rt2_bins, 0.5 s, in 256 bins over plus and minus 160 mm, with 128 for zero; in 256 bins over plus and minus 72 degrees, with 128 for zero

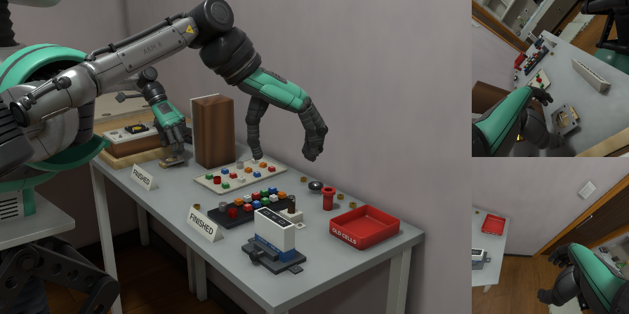R 261 -479 343, 1 -1 -100, 77 -63 1, 60, tips 15 9 124, 21 84 125, 4 84 125, -12 85 122, -27 87 109. L 571 257 58, 13 -2 -99, 15 99 0, 69, tips 15 -5 125, 24 -89 126, 6 -89 126, -10 -40 66, -22 -39 59. Base. Camera -293 -982 645, 62 68 -39, 73 -68 -3

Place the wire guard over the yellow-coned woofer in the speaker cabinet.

0 128 128 128 128 128 128 94 128 128 128 128 128 128 128 128 128 128 128 128 128 128 128 127 130 109 127 128 129 69 128 128 128 128 128 128 128 128 128 128 128 128 128 128 128 128 128 128
